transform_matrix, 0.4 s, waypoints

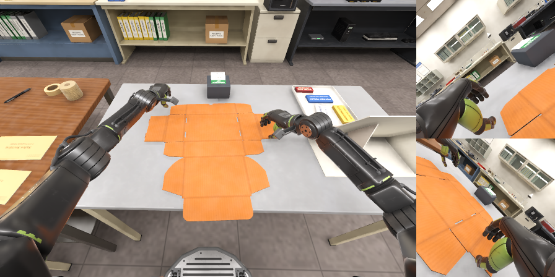R 586 -244 834, 23 8 -97, 90 35 24, 44, tips 15 17 124, 21 77 125, 4 76 125, -12 77 122, -28 79 109. L 779 196 839, 43 -4 -90, -90 8 -43, 44, tips 15 -17 124, 21 -76 125, 4 -76 125, -12 -77 122, -28 -79 109. Base. Head 0 50. Camera 101 -1 1363, 64 0 -77, 0 -100 0
right matrix: -0.365 0.903 0.228 0.586 0.931 0.355 0.085 -0.244 -0.004 0.243 -0.970 0.834; gripper: 0.044; thumb: 0.015 0.017 0.124; index: 0.021 0.077 0.125; middle: 0.004 0.076 0.125; ring: -0.012 0.077 0.122; little: -0.028 0.079 0.109
left matrix: -0.086 -0.900 0.426 0.779 -0.996 0.076 -0.041 0.196 0.004 -0.428 -0.904 0.839; gripper: 0.044; thumb: 0.015 -0.017 0.124; index: 0.021 -0.076 0.125; middle: 0.004 -0.076 0.125; ring: -0.012 -0.077 0.122; little: -0.028 -0.079 0.109
base: 0.000 0.000 0.000
head: 0.000 0.874

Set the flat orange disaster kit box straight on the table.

right matrix: -0.365 0.903 0.228 0.583 0.931 0.355 0.085 -0.238 -0.004 0.243 -0.970 0.812; thumb: 0.015 0.018 0.124; index: 0.021 0.076 0.125; little: -0.027 0.079 0.109
left matrix: -0.095 -0.900 0.425 0.775 -0.996 0.084 -0.044 0.202 0.004 -0.427 -0.904 0.815; gripper: 0.043; thumb: 0.015 -0.018 0.124; middle: 0.004 -0.077 0.125; little: -0.027 -0.079 0.109
base: 0.000 0.000 -0.001
head: 0.002 0.873
